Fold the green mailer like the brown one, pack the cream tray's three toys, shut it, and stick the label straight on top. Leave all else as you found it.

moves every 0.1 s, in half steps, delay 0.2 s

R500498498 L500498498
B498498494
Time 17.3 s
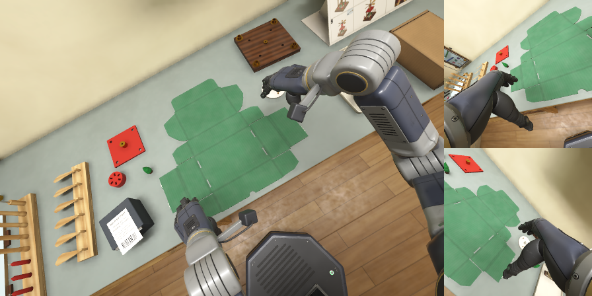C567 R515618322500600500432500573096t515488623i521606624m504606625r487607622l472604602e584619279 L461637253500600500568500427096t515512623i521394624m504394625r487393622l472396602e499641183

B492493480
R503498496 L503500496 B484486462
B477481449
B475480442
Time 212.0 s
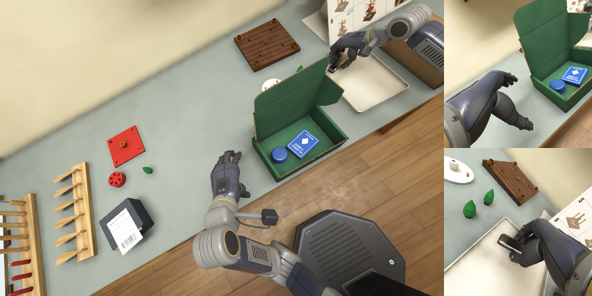C567 R579666393500600500438500578026t515526625i521565626m504567626r487566622l472568609e646629315 L486640282522593530520525405096t516512623i521394624m504394625r487393622l472397603e509666223

Rt500505499i500496499m500499499r500498499l500493500
Rt500512498i500493499
Rt501517496i500491498m500498499
R500494498t501518495i499491498m500496499
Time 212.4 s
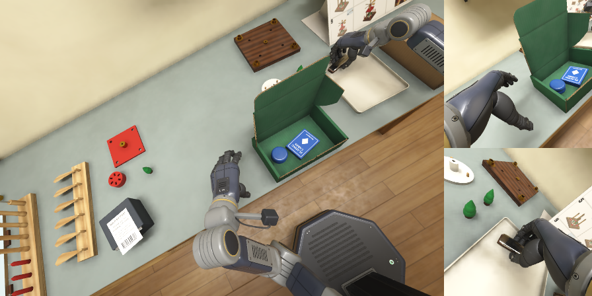C567 R579666393500600500438500578025t515525625i521564626m504565625r487564622l472561609e646629315 L486640282522593530520525405096t516512623i521394624m504394625r487393622l472397603e509666223

R500488498r500497499
R500476498t501516496i499490497
R500460498t500515496
R503458496i500488496
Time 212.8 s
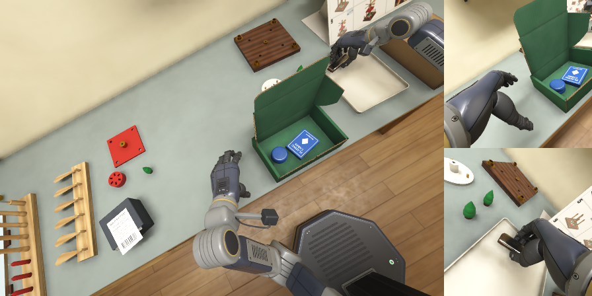C567 R579663393500600500438500578023t516527625i521565626m504565626r487564622l472560609e646628315 L486640282522593529520525405096t516512623i521394624m504394625r487393622l472397603e509666223

R501476496
hold
hold
hold
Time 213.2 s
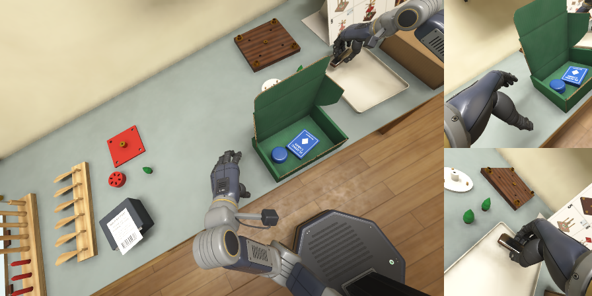C567 R580658393500600500438500578023t516526625i521564626m504565625r487564622l472560609e646626316 L486640282522593530520525405096t516512623i521394624m504394625r487393622l472397603e509666223

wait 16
R497468465t499516496e518494499
R492440432e535490497
R491436414
R490450407500498500500
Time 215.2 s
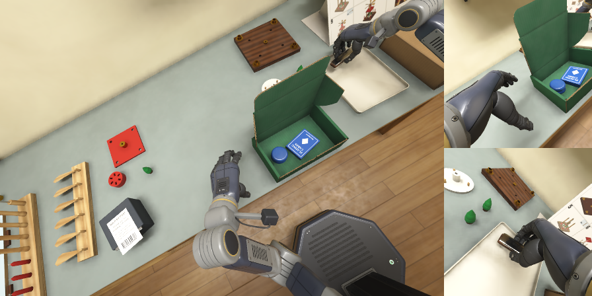C567 R579654388500600500438500578023t515526625i521564626m504565625r487564622l472560609e651625315 L486640282523593529520525405096t516512623i521394624m504394625r487393622l472397603e509666223

R489468403
R488484399498498500500
R488494397e520514491
R488498395498498500500e515510492
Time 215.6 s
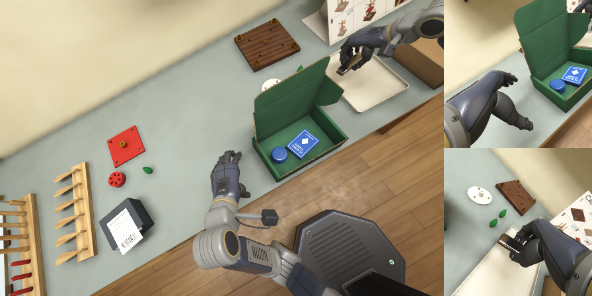C567 R576645368500600501437499577023t515526625i521564626m504565625r487564622l472560609e657628314 L486640282523593530520525405096t516512623i521394624m504394625r487393622l472397603e509666223

R488500393e509512493
R488498395498498500500
R488500395498496500500
R486500395
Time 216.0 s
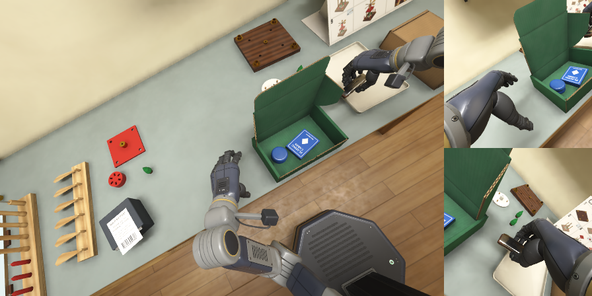C567 R574644345500600501436499577023t515526625i521564626m504565625r487564622l472560609e659630312 L486640282522593530520525405096t516512623i521394624m504394625r487393622l472397603e509666223

R486498395e481500505
R484498396500498498500e472494510
R473500403500496498500e453492513
R455500412e431490515
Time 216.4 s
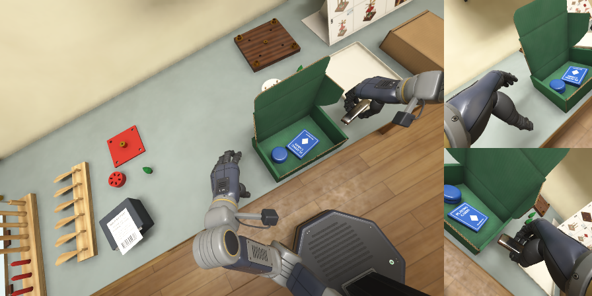C567 R571645325499600500435499576023t515526625i521564626m504565625r487564622l472560609e657631312 L486640282523593530520525405096t516512623i521394624m504394625r487393622l472397603e509666223

R431498437498498500500e411484514
R411498460e405478511
R403498485500498500500e408478504
R404500505e421482498
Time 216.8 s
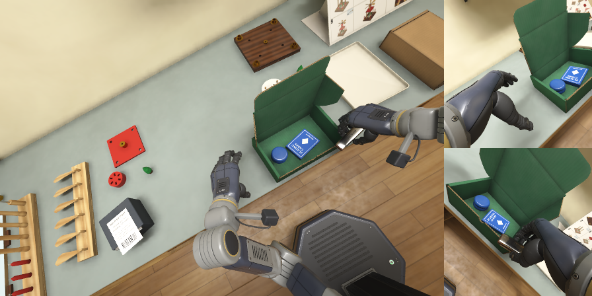C567 R558645306500600500433500574023t515526625i521564626m504565625r487564622l472560609e637627316 L486640282522593530520525405096t516512623i521394624m504394625r487393622l472397603e509666223

R418508530500498502500e448488496
R438518545
R466540535
R489556517
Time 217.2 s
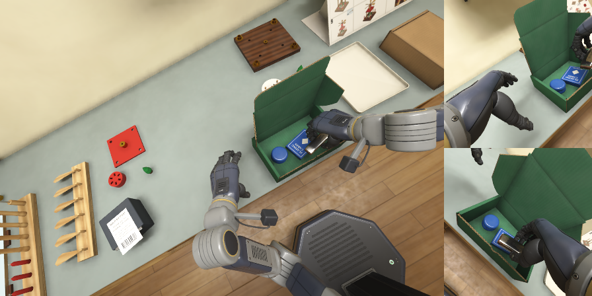C567 R538646309501600500432500574023t515526625i521564626m504565625r487564622l472560609e624625315 L485640282523593530520525405096t516512623i521394624m504394625r487393622l472397603e509666223

R501554504
R504540503
R504528501e509512497
R502520500e506504499
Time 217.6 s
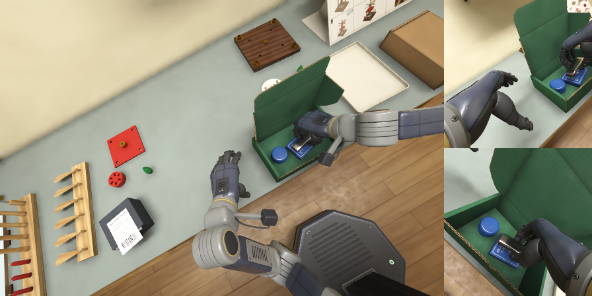C567 R535656312500600500432500573023t515526625i521564626m504565625r487564622l472560609e625630314 L486640282523593530520525405096t516512623i521394624m504394625r487393622l472397603e509666223

hold
hold
R502498498
hold
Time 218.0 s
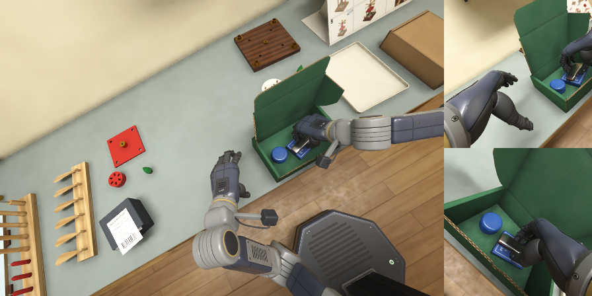C567 R535661313500600500432500574023t515526625i521564626m504565625r487564622l472560609e627632313 L486640282523593530520525405096t516512623i521394624m504394625r487393622l472397603e509666223

hold
Rt500510498i500493499m500498500r501498499
Rt500502500i500498500m500499500r500499500
Rt500499500i500501500m500501500r500501500l500501500
Rt500498500i500503500m500503500r500503500l500503500
Rt500497500i500504500m500504500r500504500l500504500
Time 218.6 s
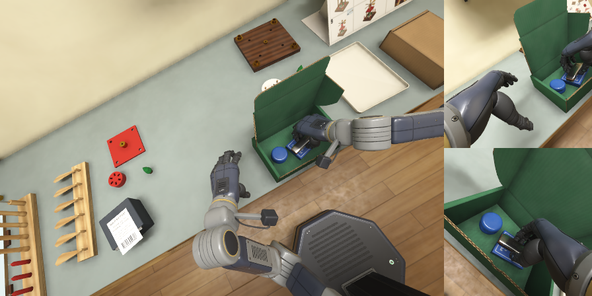C567 R535661313500600500432500574025t515525625i521564626m504565626r487564622l472560609e627632313 L486640282523593530520525405096t516512623i521394624m504394625r487393622l472397603e509666223

Rt500496500i500506500m500506500r500506500l500508500
Rt500490499i500513499m500512499r500512500l499515501
Ri500511499r500511500l499515501
Rm500507500l500513500
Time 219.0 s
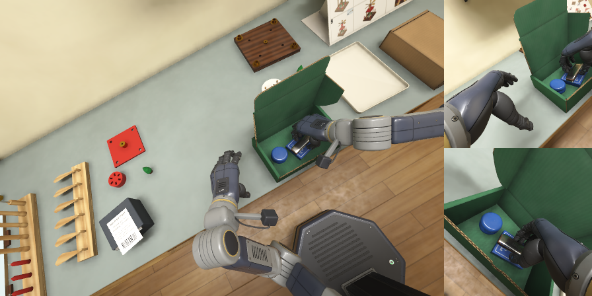C567 R535661313500600500432500574034t515521625i521570626m504570626r487570622l472566609e627632313 L486640282523593530520525405096t516512623i521394624m504394625r487393622l472397603e509666223

Rt500498500i500502500
hold
Rt500501500l501501500
hold
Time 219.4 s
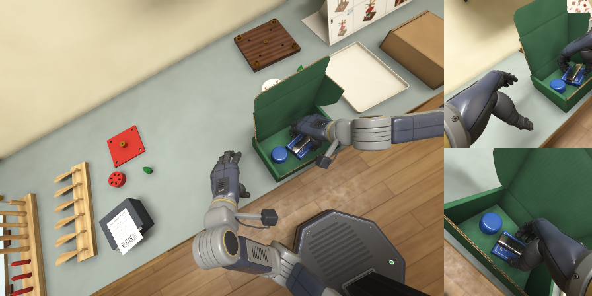C567 R535661313500600500432500574051t515514624i521579625m504580626r487579622l472582609e627632313 L486640282523593530520525405096t516512623i521394624m504394625r487393622l472397603e509666223

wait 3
R502494500
R502482498
R500470498
R501458496
R503450496
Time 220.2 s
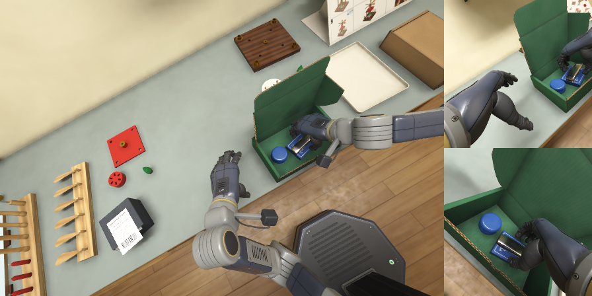C567 R535658313500600500432500574050t515514624i521579625m504580626r487579622l473582609e626630314 L486640282523593530520525405096t516512623i521394624m504394625r487393622l472397603e509666223

R503442496
R502446498
R502468498
hold
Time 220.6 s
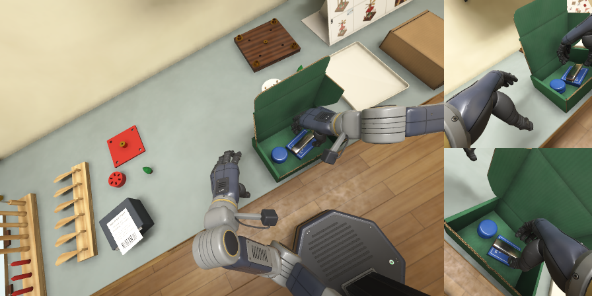C567 R535649312500600500432500574050t515514624i521579625m504580626r487579622l473582609e624626314 L486640282523593530520525405096t516512623i521394624m504394625r487393622l472397603e509666223

hold
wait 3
R504500501
hold
hold
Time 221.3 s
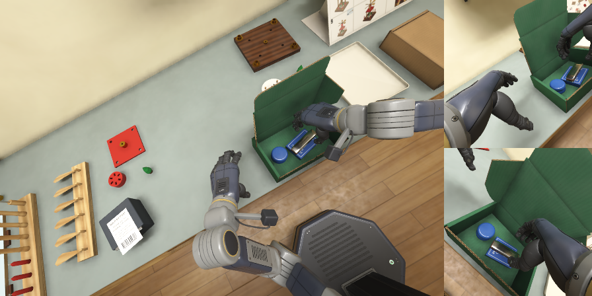C567 R535645312500600500432500574050t515514624i521579625m504580626r487579622l473582609e623624315 L486640282523593530520525405096t516512623i521394624m504394625r487393622l472397603e509666223

hold
R511488483507506505500e502490502
R519476469517512511500
R522472461519514511500
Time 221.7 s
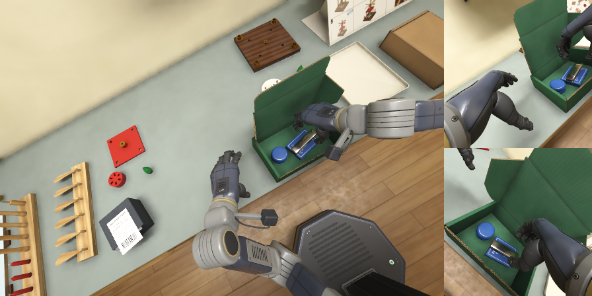C567 R536645312499600500433499574050t515514624i521579625m504580626r487579622l473582609e623624315 L486640282523593530520525405096t516512623i521394624m504394625r487393622l472397603e509666223

R520474461519514511500
R520474463519514511500
R519476467517512511500
R511484480509508506500
